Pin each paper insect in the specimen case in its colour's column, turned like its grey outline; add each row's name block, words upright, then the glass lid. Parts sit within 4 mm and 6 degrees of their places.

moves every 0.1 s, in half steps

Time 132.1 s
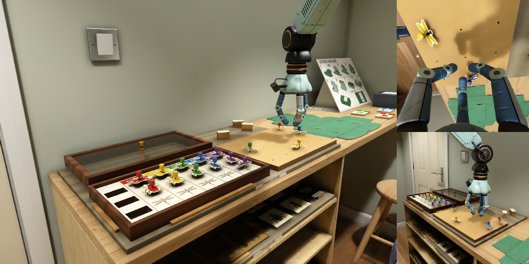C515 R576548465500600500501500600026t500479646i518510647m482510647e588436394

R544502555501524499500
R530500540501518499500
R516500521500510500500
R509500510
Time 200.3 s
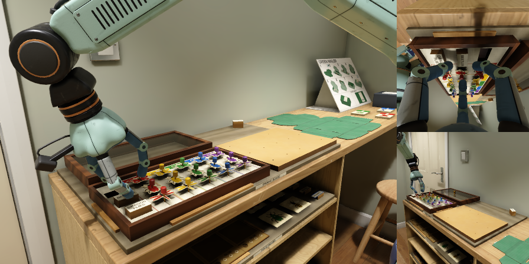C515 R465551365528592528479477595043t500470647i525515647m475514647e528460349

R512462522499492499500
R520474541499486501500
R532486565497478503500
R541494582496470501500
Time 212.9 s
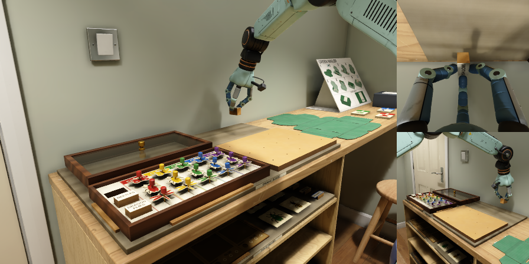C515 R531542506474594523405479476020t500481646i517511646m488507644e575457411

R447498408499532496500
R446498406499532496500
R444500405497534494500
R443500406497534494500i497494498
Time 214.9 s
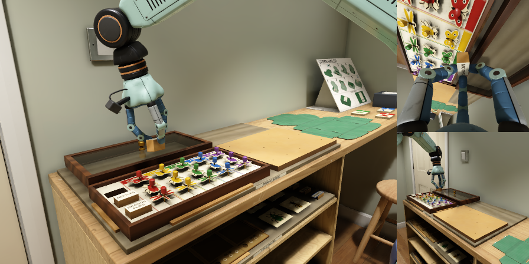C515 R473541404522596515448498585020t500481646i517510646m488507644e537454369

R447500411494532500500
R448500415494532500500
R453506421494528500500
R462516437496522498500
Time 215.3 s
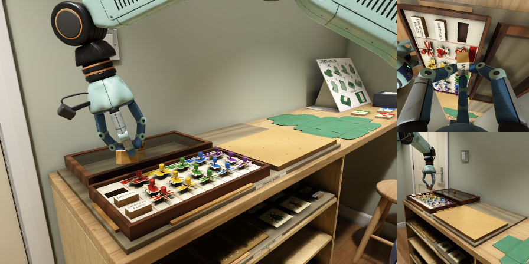C515 R461541382525597505473502596020t500481646i517510646m488507644e529463363

R475524458497514500500
R486528478499508501500
R495524491
R497516497
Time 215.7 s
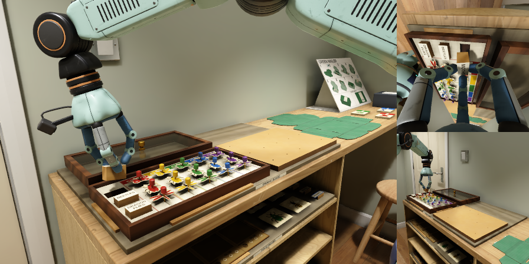C515 R457546376526597502480503598020t500481646i517510646m488507644e525468361

R499508499
hold
hold
hold
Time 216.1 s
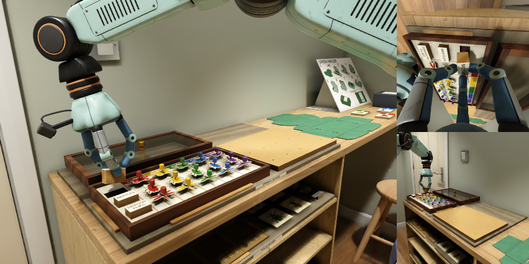C515 R457548376525597502480503598020t500481646i517510646m488507644e525468361

R499506499502500496500
R499512499505498493500
R499516499
R499514499
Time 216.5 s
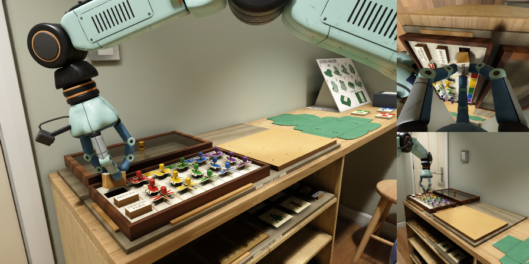C515 R457550375528596504479502598020t500481646i517510646m488507644e523471360

R500514500
R500514503
R501508504
R501504504
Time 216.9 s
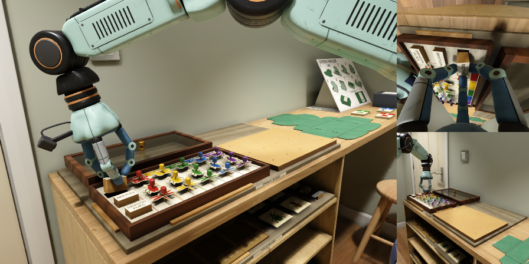C515 R457552376528596504479502598020t500481646i517510646m488507644e523472360

R501502501506500500500
R501504499511500501500
R502504493517500501500
R501506489523500501500
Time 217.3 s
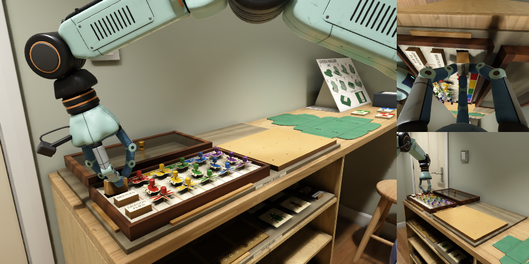C515 R457553375528595513479492598020t500481646i517510646m488507644e523471358

R499508487528500502500
R499510487530500503500
R500508492520500501500
R500506497
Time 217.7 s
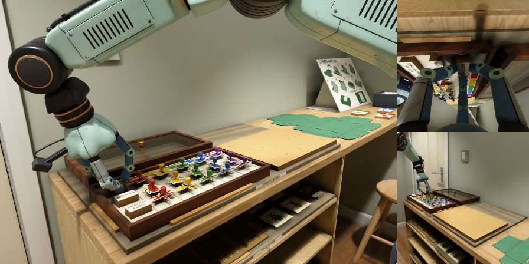C515 R457555374527592529480476595020t500481646i517510646m488507644e523469352

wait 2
R500500500
hold
Rt500503499i497496498
Rt500501500i499499500
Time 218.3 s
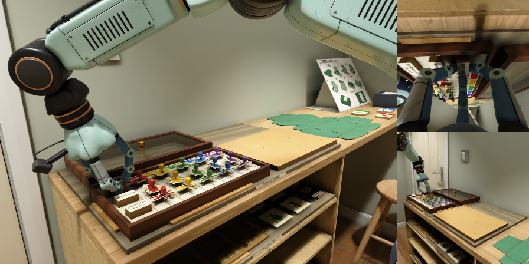C515 R457555374527592529480476595020t500481646i517510646m488507644e523470352

Rt500499500i501501500m499501500
Rt500497500i503502500m497502500
Rt500497499m496502500
Ri502501500
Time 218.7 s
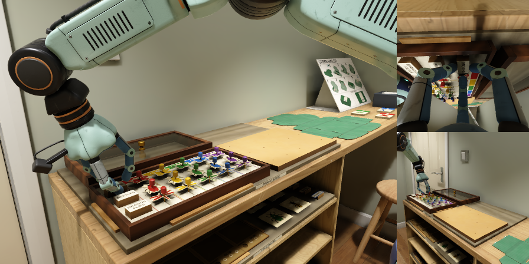C515 R457555374527592529480476595025t500478646i519512646m486509644e523470352

Rt500498500m496502501
Ri501500500m496502502
Rm496502502
hold
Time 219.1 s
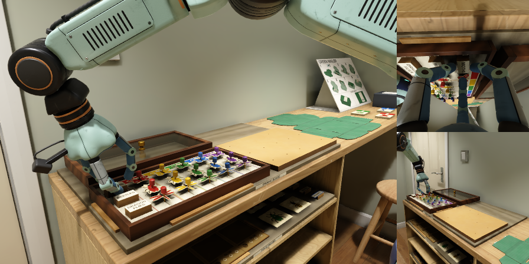C515 R457555374527592529480476595031t500476646i521512646m481511646e523470352

R500498500m498501501
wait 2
Rm499501500
hold
R500498500
R500492500
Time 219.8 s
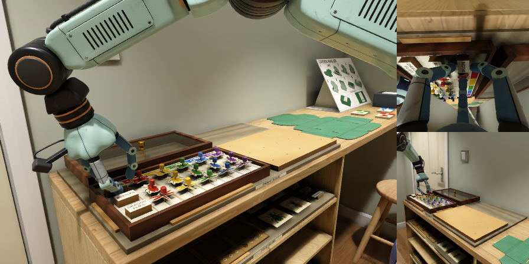C515 R457555374527592529480476595032t500476646i521512646m479512646e523470352

R501482501t500499500i501500500
R504466502
R510454505500496500500
R524456508499480499500
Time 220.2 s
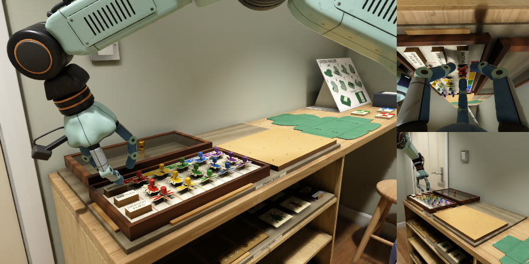C515 R458548374526592530479476595033t500475646i521512646m479512646e525465352

R537464515499460499500
R546476518499446499500
R553484520499440499500
R554488521500438497500
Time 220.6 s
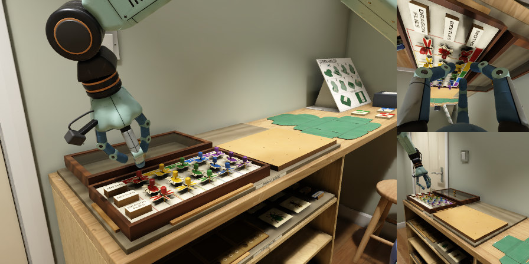C515 R467543378514592537445477580034t500475646i521512646m479512646e537449353

R554490521500438497500
R557492522500436497500
R557492522500438497500
R558490523500438497500
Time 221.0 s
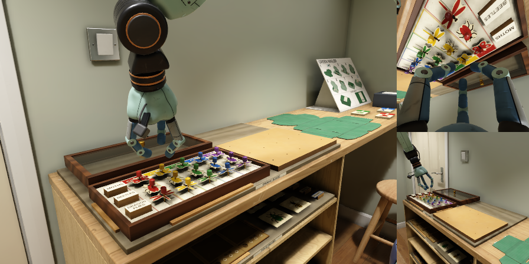C515 R477541383499591540416477550034t500475646i522512646m479512646e553435355

R555490523500438497500
R554492521500438497500
R554492521500438497500
R546492521500448497500
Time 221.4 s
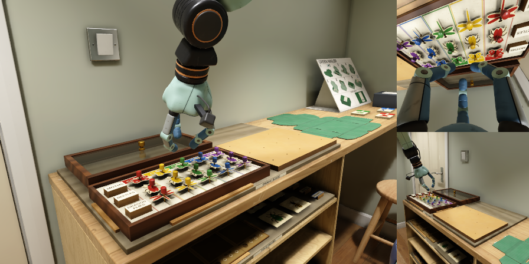C515 R490539388480591535402479500034t500475646i522512646m479512646e570427357

R536494516500460497500
R521498508500474500500
R510500505500488500500
hold
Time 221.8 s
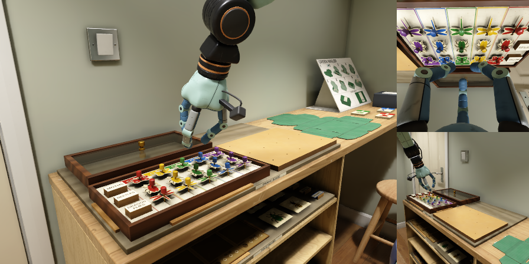C515 R495538391473591531404479480034t500475646i522512646m479512646e577424358

hold
R500500500
hold
Rt500504500i497498500m503498500
R497504503497508497500t500503500i496498499m504498499
R493506507493516495500t500503500i497498500m503498500
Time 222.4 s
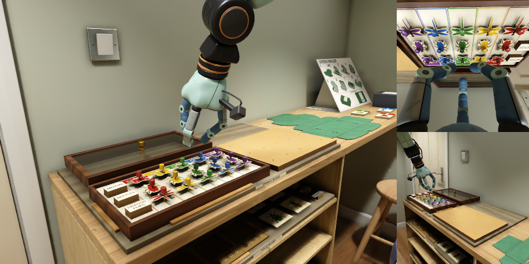C515 R496538391475592531404480482029t500478646i520511646m481511646e576424358

R489508512491522492500t500502499i497498499m503498499
R488510514486528491500t500499500i501500500m499500500
R488512514485530492500t500503499i497498499m503498499
R488512514486530494500t500504499i496498498m504498498
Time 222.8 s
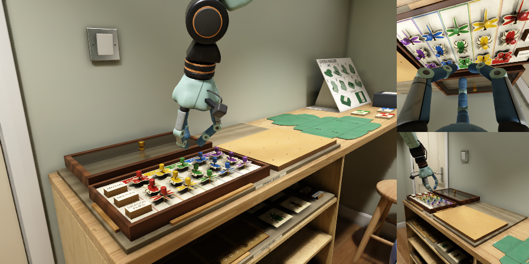C515 R493540393486596525401485503025t500479646i518510646m482510646e569428360

R486512515486530494500
R486510515485530495500t500498501i502501501m498501501
R488512514485532495500m496502502
R489512515485530495500
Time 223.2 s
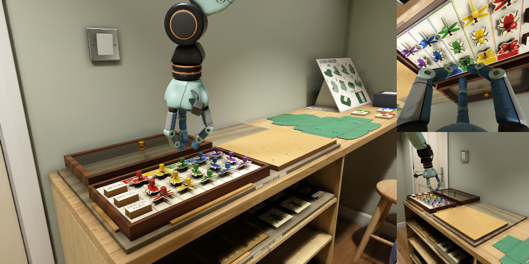C515 R491543396496599516404491527023t500480646i517509646m484509645e562432364

R489512515485530498500m498501501
R488512516483532499500
R488510514486528499500
R489510512486526499500
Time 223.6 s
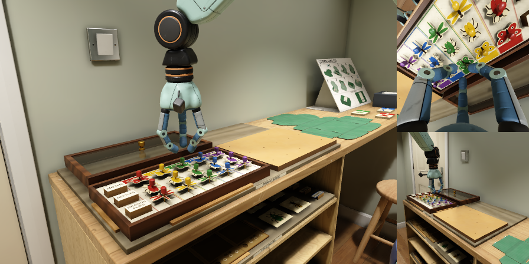C515 R488546399500600505413498549026t500479646i518510646m482510646e557437369

R494506508490518501500
R497504505496508501500
R500502503497504500500
hold
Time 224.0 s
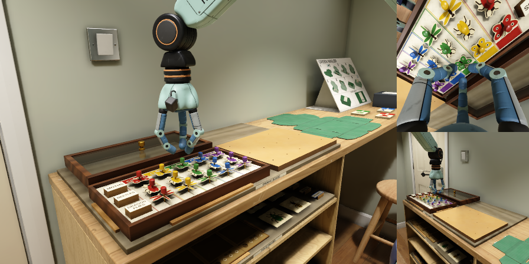C515 R488547400500600500418500557026t500479646i518510646m482510646e555438371

hold
hold
R500508500
R500516500
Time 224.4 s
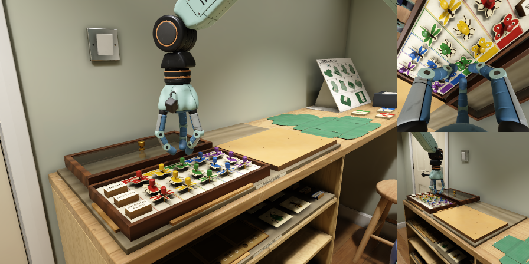C515 R488548400500600499418500557026t500479646i518510646m482510646e555439371

R500524500503500500500
R500526500
R500522500
R501516501
